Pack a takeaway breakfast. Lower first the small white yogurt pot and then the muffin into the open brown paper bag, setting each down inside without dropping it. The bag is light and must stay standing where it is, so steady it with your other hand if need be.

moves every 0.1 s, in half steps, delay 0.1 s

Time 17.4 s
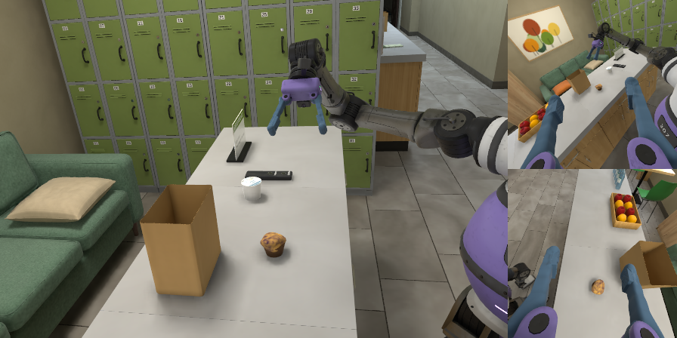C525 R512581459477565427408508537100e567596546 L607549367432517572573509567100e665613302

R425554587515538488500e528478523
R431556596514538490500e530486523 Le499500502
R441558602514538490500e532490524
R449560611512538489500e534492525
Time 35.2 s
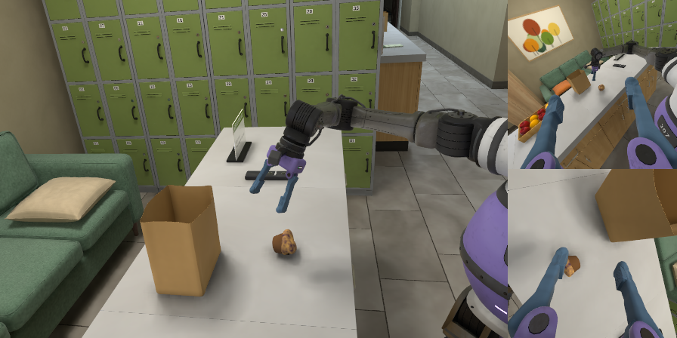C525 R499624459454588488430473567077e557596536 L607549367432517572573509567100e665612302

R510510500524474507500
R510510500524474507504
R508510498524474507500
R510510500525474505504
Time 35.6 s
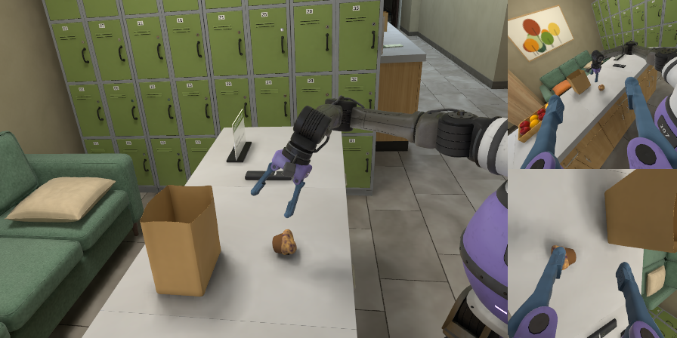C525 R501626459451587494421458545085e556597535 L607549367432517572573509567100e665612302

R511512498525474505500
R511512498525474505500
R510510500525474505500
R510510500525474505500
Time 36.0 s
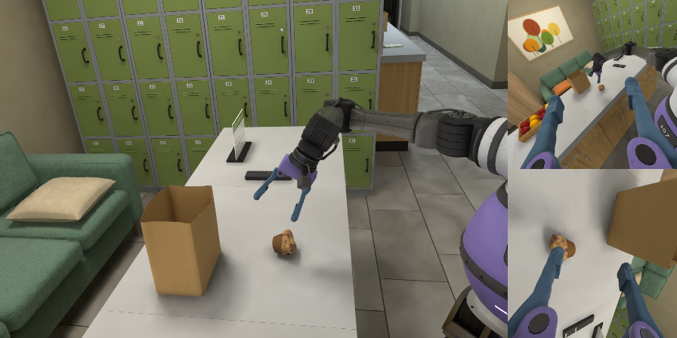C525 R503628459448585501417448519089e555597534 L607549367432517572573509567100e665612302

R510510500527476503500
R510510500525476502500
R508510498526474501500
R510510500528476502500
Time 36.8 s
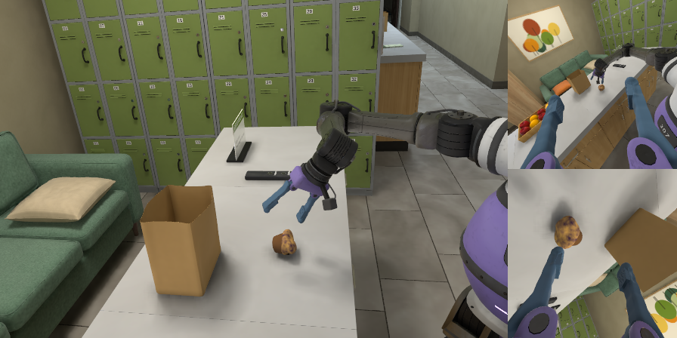C525 R508633459442580513421449466089e552598530 L607549368432517572573509567100e665612302

R510510500529476500500e490498486
R510512500527478499500e491502489
R511510498528478497500e490502486
R510510500528478497500e488500485
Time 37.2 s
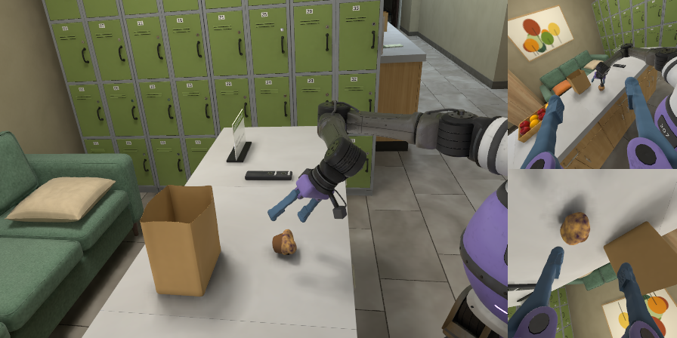C525 R510635458439577520430459442089e550598527 L607549367432517571573509567100e665612302

R508510498528478497500e492500487
R510510500528478497500e491500489
R511510498528478497500e491500484
R510510500529478496500
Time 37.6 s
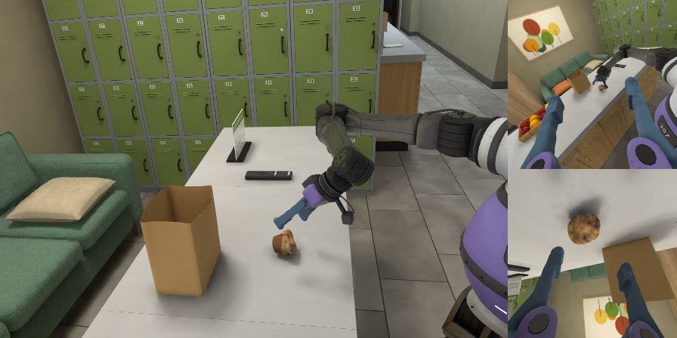C525 R512637458437573525441475423089e548598524 L607549368432517572573509567100e665612302

R511510498529480496500
R513512499529480496500
R514516497528482495500
R517518497522484496500
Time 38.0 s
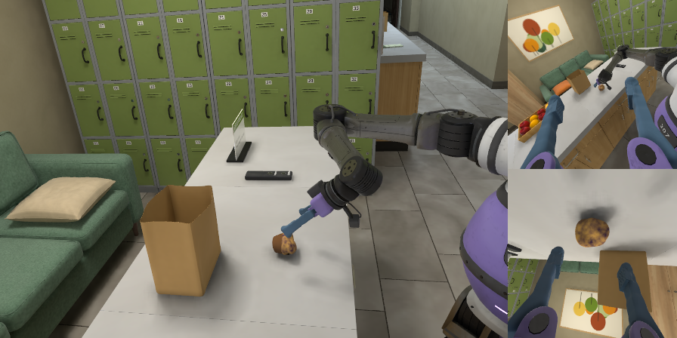C525 R515640458434569531454496412089e546598520 L607549367432517572573509567100e665612302

R511512498512492496500
R504504501504498498500
hold
hold
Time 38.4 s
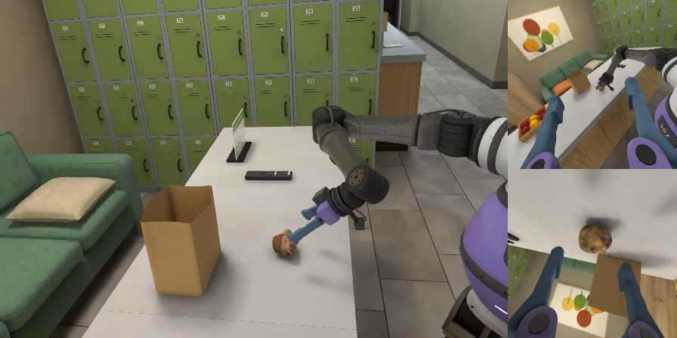C525 R517642458434568533459504409089e546598519 L607549368432517572573509567100e665612302

R489520505
R478544512
R470560516
R468562515
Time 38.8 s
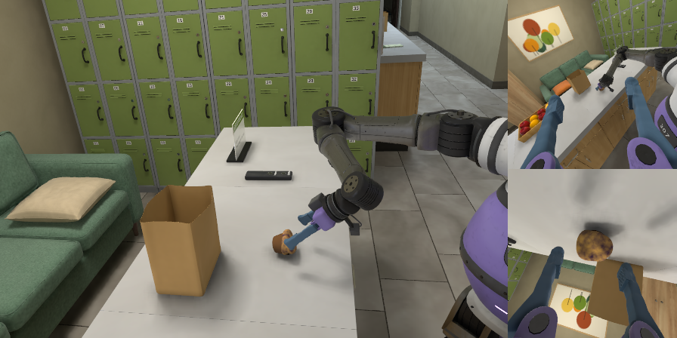C525 R512650460434568533458504409089e546601520 L607549368432517571573509567100e665612302

R475550512
R483534510
R492518504
hold
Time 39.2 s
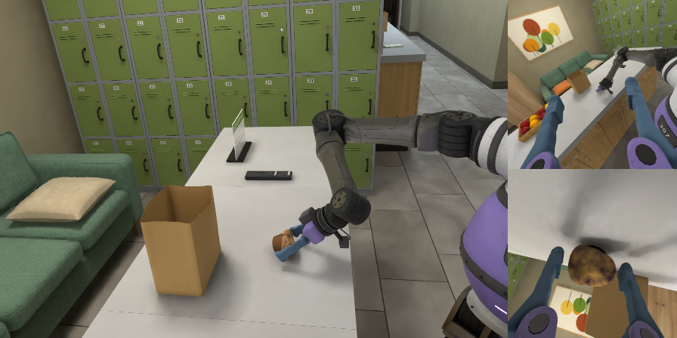C525 R508658462434568533458504409089e547603521 L607549368432517571573509567100e665612302

hold
R500498500500500500491
hold
hold
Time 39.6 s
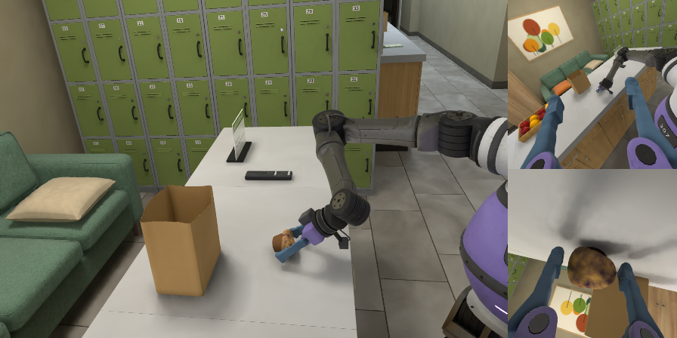C525 R508658462434568533458504409080e547603521 L607549368432517572573509567100e665612302

hold
R500500500500500500485
hold
hold
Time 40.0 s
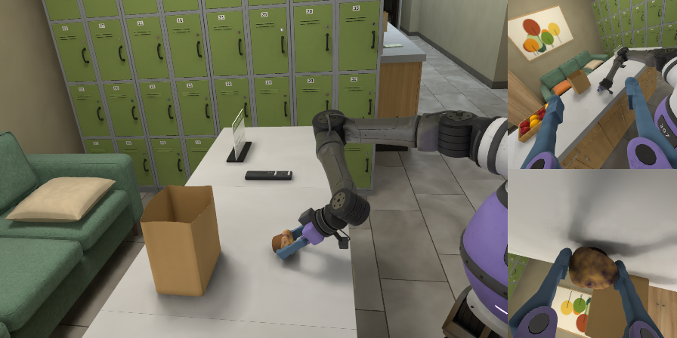C525 R508658462434568533458504409065e547603521 L607549368432517572573509567100e665612302

hold
hold
hold
R500500500500500500491
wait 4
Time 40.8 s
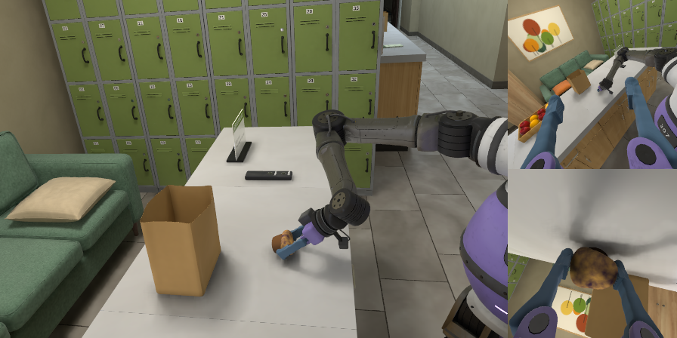C525 R508658462434568533458504409060e547603521 L607549367432517572573509567100e665612302

hold
hold
hold
R500476500499500502500
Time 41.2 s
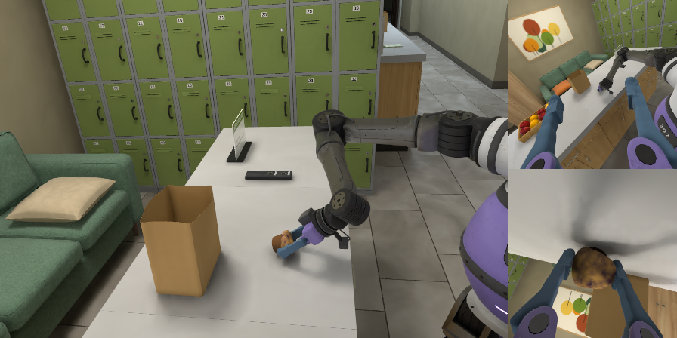C525 R508658462434568533458504409056e547603521 L607549367432517572573509567100e665612302

R500450500496502502500
R498434499486510503500
R498430499477516506500
R497438498471520507500
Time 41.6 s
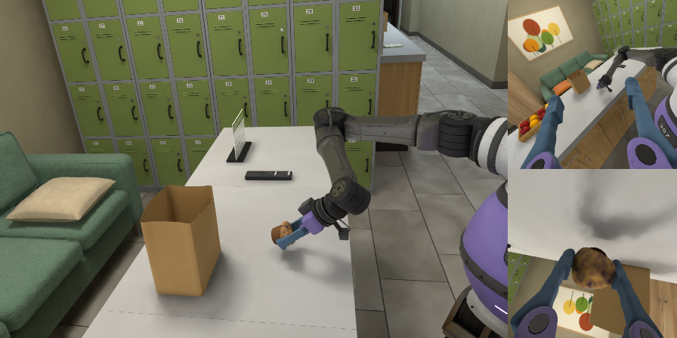C525 R508647461435569531454497411056e549600524 L607549367432517572573509567100e665612302

R495448497469520506500
R494452498469522506500
R492454497469522506500
R489456498469522506500
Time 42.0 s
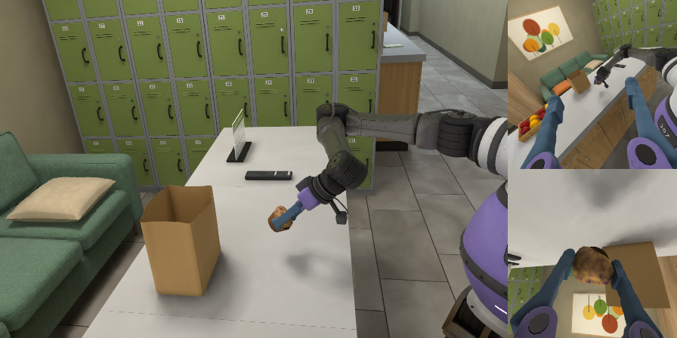C525 R507636461436572525441475423056e550597527 L607549368432517572573509567100e665612302

R489456498471522504500e506486506
R488458497472522503500e504484505
R492474497482514502500
hold
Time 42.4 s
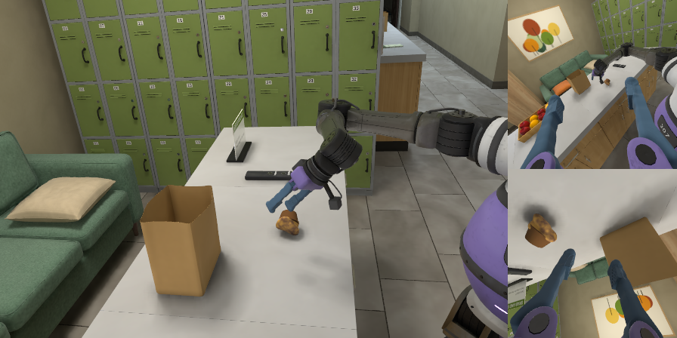C525 R505626460437575519431458441056e551595528 L607549367432517571573509567100e665613301

hold
R500500500500500500534
hold
hold
